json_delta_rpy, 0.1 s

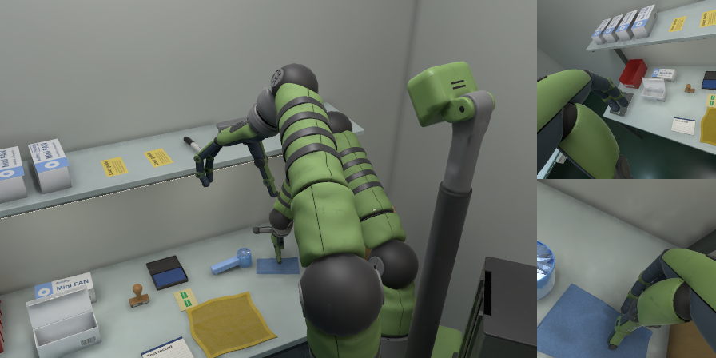R 465 -602 34, -10 3 -99, 37 -93 -7, 14, tips 17 20 147, 15 64 144, 6 33 80. L 361 -13 708, 0 0 -100, -100 0 0, 118, tips 15 27 141, 23 -110 144, 6 -110 144. Camera 14 813 1283, 28 -80 -53, -94 -34 1

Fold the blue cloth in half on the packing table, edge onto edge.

{"right": {"position": {"x": 4.1, "y": -3.1, "z": -2.3}}}
